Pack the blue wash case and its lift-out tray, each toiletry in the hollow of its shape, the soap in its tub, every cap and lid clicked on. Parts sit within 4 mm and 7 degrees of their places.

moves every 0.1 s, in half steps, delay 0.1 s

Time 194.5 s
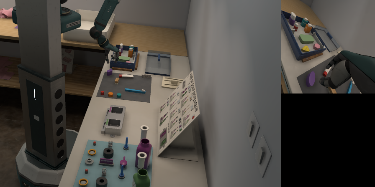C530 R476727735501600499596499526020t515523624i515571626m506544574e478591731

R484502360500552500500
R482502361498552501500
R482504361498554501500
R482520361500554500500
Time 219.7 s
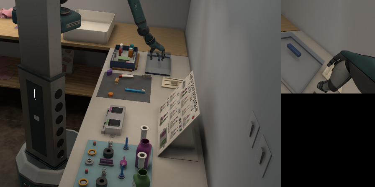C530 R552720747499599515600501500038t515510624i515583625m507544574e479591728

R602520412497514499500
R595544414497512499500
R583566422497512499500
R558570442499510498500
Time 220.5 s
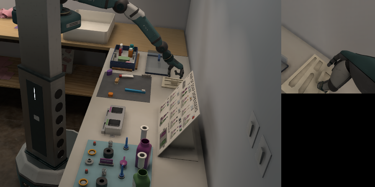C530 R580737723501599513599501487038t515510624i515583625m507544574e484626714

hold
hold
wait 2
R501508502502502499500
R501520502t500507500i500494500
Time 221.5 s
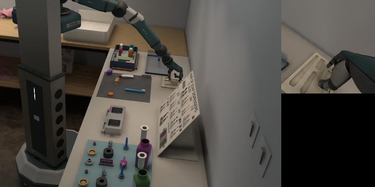C530 R580743723502599513599500486029t515516624i515577625m507544574e483633714

Rt500503500i500496500
R500500500t500499500i500501500
Rt500504500i500495500m500500499
Rt501510499i501490499m500500497
Rt501515497i501486497
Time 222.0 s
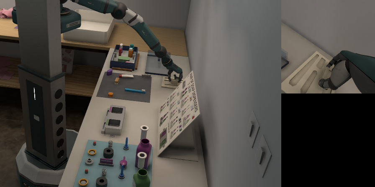C530 R580744723502599513599500486027t515518624i515575625m507544574e483635714

Rm500500497
Rt501516497i502485497m500500497
Rt501515497i502485497m500500497
Rm500500497
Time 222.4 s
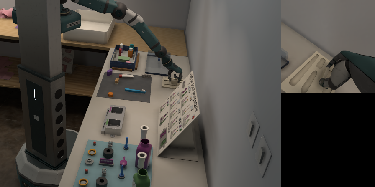C530 R580744723502599513599500486024t515520624i515573625m507544570e483635714

R499500498504506499500m500500497
R499498498512516498500
R497498497524530495500m500500497
R496500495534544489500
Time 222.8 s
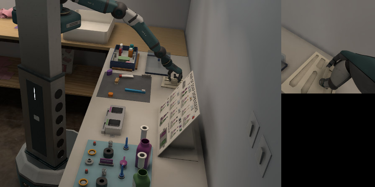C530 R580744723505598519598500478024t515520624i516573625m507544566e483634713

R494504494543550483500m500500497
R494504494545548478500
R492504494544544472500
R492504494541536471500m500501499
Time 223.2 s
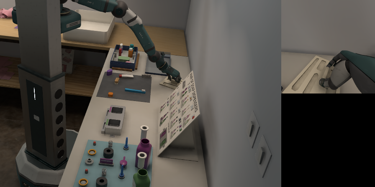C530 R580744722528586543584499446024t515520624i515573625m507544563e484632712

R492506496530524476500
R496504499517512486500
R501500502498498501500
R503496503481486514500
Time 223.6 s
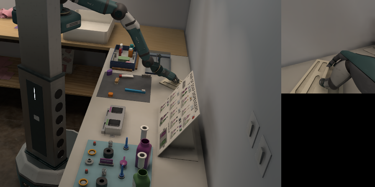C530 R579744722546572551575500433024t515520624i515573625m507545563e483636712

R505486503478482517500
R504472501480484517500
R501454502488490510500
R501444502
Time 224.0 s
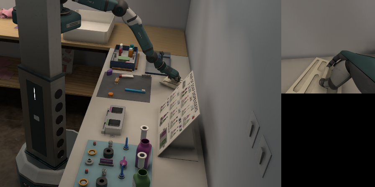C530 R580741722532584545582499442024t515520624i515573625m507545563e484630712

R499456503
R500476500
hold
hold
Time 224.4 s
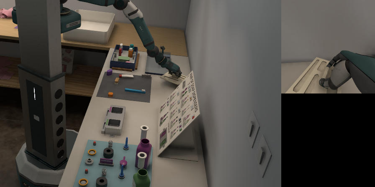C530 R580733722531584544582499443024t515520624i515573625m507545563e485621712

hold
hold
hold
hold
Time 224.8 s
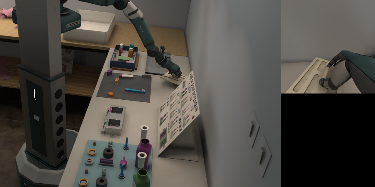C530 R580733722531584544582499443024t515520624i515573625m507545563e485621712

R499498503
hold
hold
hold
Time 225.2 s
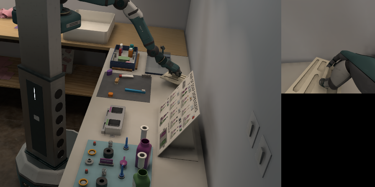C530 R580733723531584544582500443024t515520624i515573625m507545563e485620712

R497488503
R490472507500498500500
R474454518500496500500
R457444530500496500500
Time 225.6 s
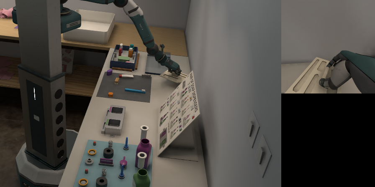C530 R578729724531584545583499444024t515520624i515573625m507545563e485617712

R436456543500494500500
R422476553500490500500
R414492560501488502500
R413498563501488502500
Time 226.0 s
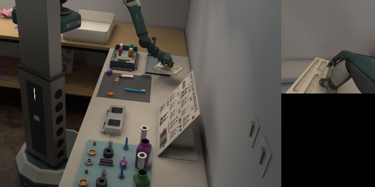C530 R564721733529584546586499448024t515520624i515573625m507545563e483602717

R411500565502488499500
R411500565502488499500
R411500563501486502500
R411500563501486502500
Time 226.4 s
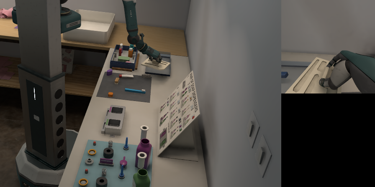C530 R545721745525584549590499456024t515520624i515573625m507545563e481595724

R411500565502484499500
R411502565502484499500t502515497
R411500563500482500500
R413500563500482500500
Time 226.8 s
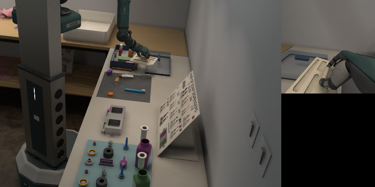C530 R526721758519583552594499467024t515520624i515573625m507545563e478592733

R411500565503482501500
R413500565503480501500
R416500561500480500500
R423504555500482500500
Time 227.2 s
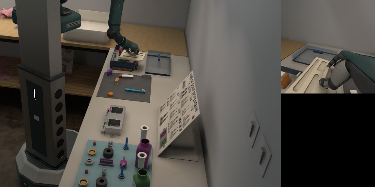C530 R507721770511583554598499480024t515520624i515573625m507545563e474591744

R438514544503486501500
R458526532503490501500
R476528518500494500500
R488524508500496500500
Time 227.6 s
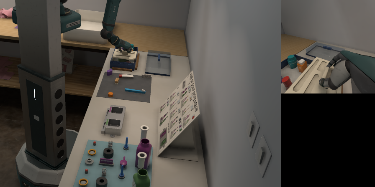C530 R495725778506583556599500490024t515520624i515573625m507545563e471595752

R495514504
hold
hold
hold
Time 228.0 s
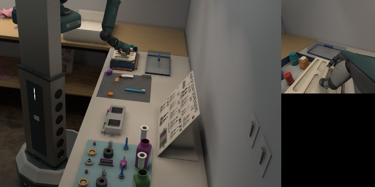C530 R495728779505583556600500491024t515520624i515573625m507545563e471598754

hold
hold
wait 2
R497500499501500497500
R495502497
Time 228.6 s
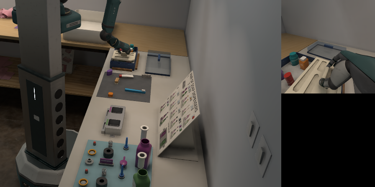C530 R495728779505583556600500491024t515520624i515573625m507545563e471598754

R497506497
R499510498
R500510500
R500510500
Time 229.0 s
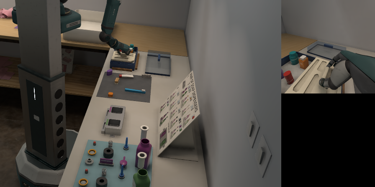C530 R494729778506583556600499491024t515520624i515573625m507545563e471600754

R500510500
R500510500
R500510500
R500508500
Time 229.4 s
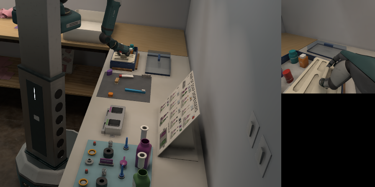C530 R494732779506583556600499491024t515520624i515573625m507545563e471603754

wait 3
R500500500t501508499i500492499
Rt500501500i500499500
Rt500498500i500502500
Rt500496500i501504500
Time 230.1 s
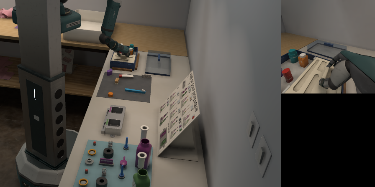C530 R494733779506583556600499491026t515519624i515574625m507545563e472604754

Rt500494500i500506500m500499503
Rm500499507
Rm500498507
Rm500499507
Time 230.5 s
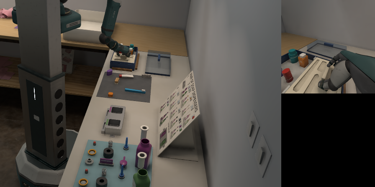C530 R494733779506583556600499491034t515513624i515580625m507544567e472604754

Rm500500505
hold
Rm500501502
hold
hold
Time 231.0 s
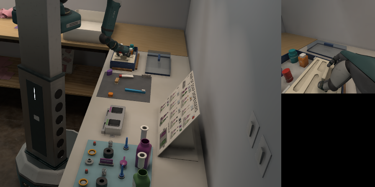C530 R494733779506583556600499491035t515513624i515581625m507543574e472604754

R498484488497500499500
R495466470493500498500
R493448435485500498500
R489440403477502499500t500505500i500495500
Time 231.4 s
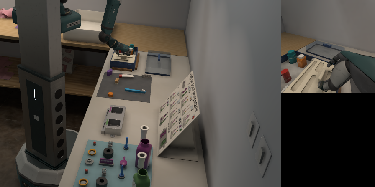C530 R493728774507585553600497491035t515512624i515581625m507544574e472600753

R485456383473502500500
R482480374471504501500t500505500i500495500
R484496373470504503500t500504500i500495500
R486506373470506505500t500504500i500496500
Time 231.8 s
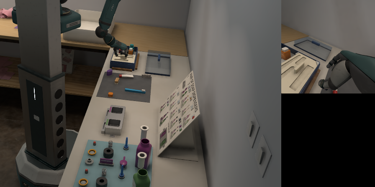C530 R490720748508593535599495490028t515517624i515576625m507544574e475588738

R487530370473508506500t500504500
R487554376473508508500i500497500
R490570399480506508500t501506499i501492499m500500498
R493574423485506507500t500502500i500497500m499500500
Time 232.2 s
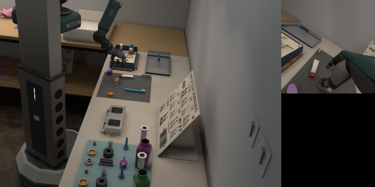C530 R487728723505599516599498485021t515521624i515571625m507544574e480591718

R494558454491504505500t500499500i500502500
R497538478t500498500
R500518492m500500501
hold
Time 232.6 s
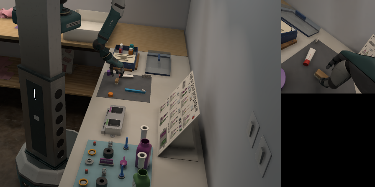C530 R486739714502599511599500483021t515522624i516571625m506544574e484603709

R499502498
hold
R500500500
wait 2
R502508499
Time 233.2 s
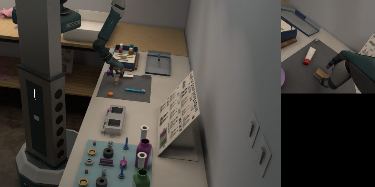C530 R486740714502599511599500483021t515522624i515572625m506544574e484604709

R504520501t500504500i500495500
R503528501
R500528500t500504500
R499520498t500503500i500495500
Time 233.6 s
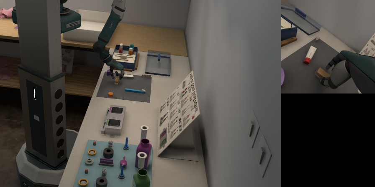C530 R487743714502599511599500483017t515524624i516569625m506544574e484608709

Rt500503500i500495500
Rt500503500i500495500
R500500500500498500500t500503500i500495500
Rt500503500i500495500
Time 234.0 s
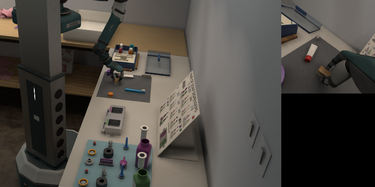C530 R487746714502599511599500483011t515528624i516564626m506544574e485610709

Rt500499500i500499499
R500500500500500500500t500503499i500495498m500500499
Rt500507498i501492497m500500497
Rt501509498i501492498
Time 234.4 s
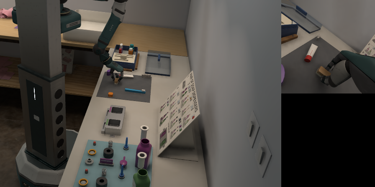C530 R487746714502599511599500484010t515528624i516561625m506544574e485610709

Rm500500497
Rt501509498m500500497
R501500502496494501500m500500497
R501502502490484501500m500500497
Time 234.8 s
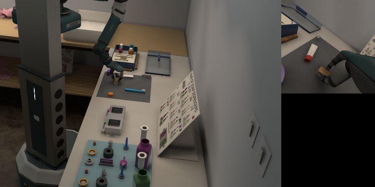C530 R487746714502599511599500484008t515529624i516561625m506544571e485610709

R501502504477468501500
R500500506468452499500t500508498i501492498m500500497
R498500507463444497500
R496502508460444493500
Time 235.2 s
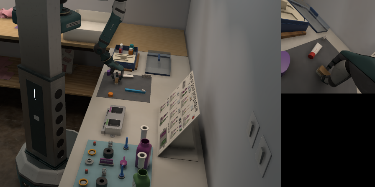C530 R487746714501600496600499506008t516529624i515561625m506544567e484609711

R496502508461444489500m500500497
R496502508460446485500
R494504506460448479500
R491506505461452474500
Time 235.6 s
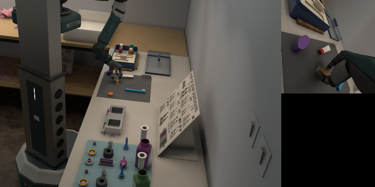C530 R487746715516594470589500546008t515529624i515561625m506544564e485612715

R495504504470464476500
R497502503480478483500
R500500500497496497500
R501496497511512507500
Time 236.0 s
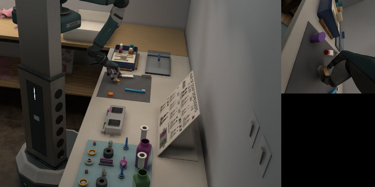C530 R486746715540581457573500569008t515529624i515561625m506544564e484621719

R503484497514518512500
R502470499514516512500
R503444501509510508500
R500428500
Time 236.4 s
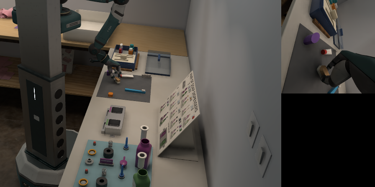C530 R486743715530587461579500561008t515529624i515561625m506544564e485614717

R500432500
R500450500
R502472499
hold
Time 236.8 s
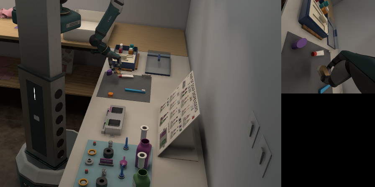C530 R486730715529588462580500560008t515529624i515561625m506544564e483599717

R499498498
hold
R500500500
hold
B500500501
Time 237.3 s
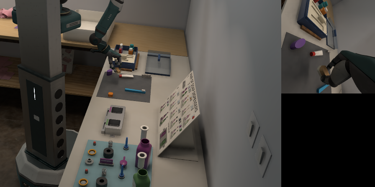C530 R486729715529588462580500560008t515529624i515561625m506544564e482598717

B500500508
B500500521
B500500536
B500500550
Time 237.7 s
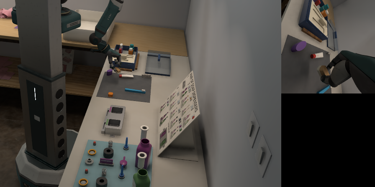C530 R486729719530588463578500563008t515529624i515561625m506544564e482598720

R499500503 B500500560
B500500568
B500500572
B500500574
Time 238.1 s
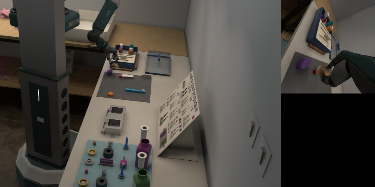C530 R480729736536588469565500576008t515529624i515561625m506544564e477598735

R500500500500500500500 B500500571
B501500565
B501500556
B500500545
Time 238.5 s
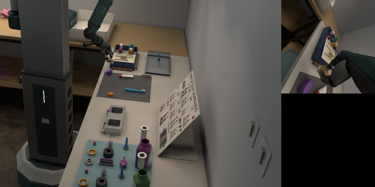C530 R471729753542588477548500588008t515529624i515561625m506544564e467598752

B500500532
B500500516
R502500499 B497500504
B488500499
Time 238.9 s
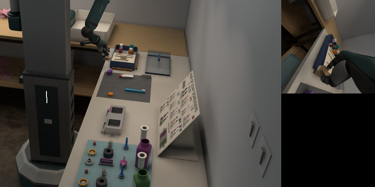C530 R466729759544588481540500591008t515529624i515561625m506544564e461598759

B477500499
B465500498
B454500497
R499498498 B445500497
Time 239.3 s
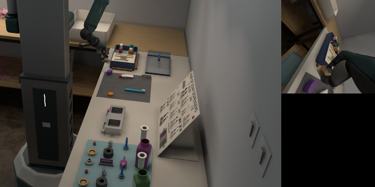C530 R465729748544588481540500592008t515529624i515561625m506544564e461598750

B439500498
B436500499
B434500499
B435500499
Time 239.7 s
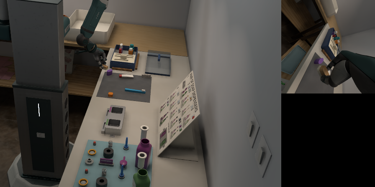C530 R464728721544588481541500591008t515529624i515561625m506544564e459598725

B438500500
B443500500
B450500500
B459500500
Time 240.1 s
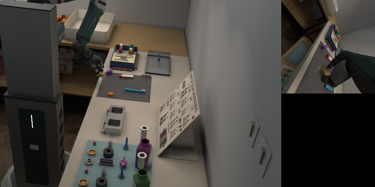C530 R462728695544588481541500591008t515529624i515561625m506544564e457598698

B470500500
B482500500
hold
hold
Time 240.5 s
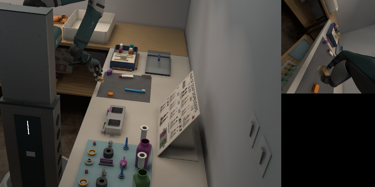C530 R461728684544588481541500591008t515529624i515561625m506544564e456598685

hold
hold
hold
hold
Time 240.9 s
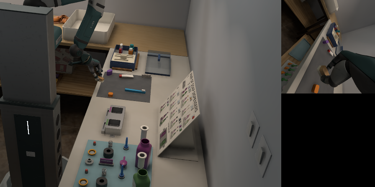C530 R461729684544588481541500591008t515529624i515561625m506544564e456598684

R504484513500498500500 B500500500
R511466528500494500500t500511497i502489496m500501499
R525452559500488500500i502488496
R539448591500484500500t500513497i502487496
